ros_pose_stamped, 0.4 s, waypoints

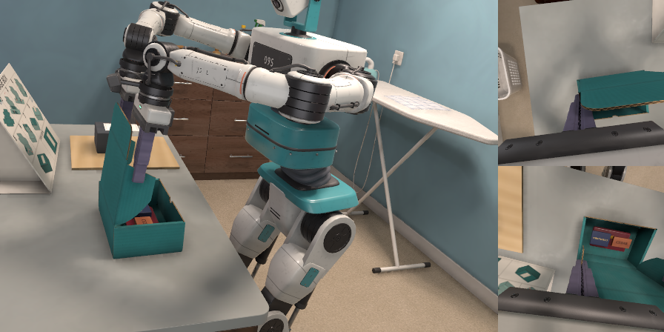R 523 -51 200, 14 -1 -99, 5 100 0, 2. L 538 174 199, 14 0 -99, -7 -100 -1, 2. Base. Camera 816 1096 625, -48 -80 -37, -88 46 14
right_pose: {position: {x: 0.5228, y: -0.0505, z: 0.1995}, orientation: {x: 0.027, y: 0.997, z: -0.002, w: 0.071}}
right_gripper: {position: 0.0021}
left_pose: {position: {x: 0.5377, y: 0.1737, z: 0.1985}, orientation: {x: -0.997, y: 0.036, z: -0.070, w: 0.000}}
left_gripper: {position: 0.0021}
base: {forward: 0.0000, left: 0.0000, turn_left: 0.000}

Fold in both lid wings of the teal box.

right_pose: {position: {x: 0.4912, y: -0.0467, z: 0.1804}, orientation: {x: 0.068, y: 0.976, z: -0.002, w: 0.208}}
right_gripper: {position: 0.0034}
left_pose: {position: {x: 0.5057, y: 0.1747, z: 0.1792}, orientation: {x: -0.978, y: 0.000, z: -0.207, w: -0.012}}
left_gripper: {position: 0.0034}
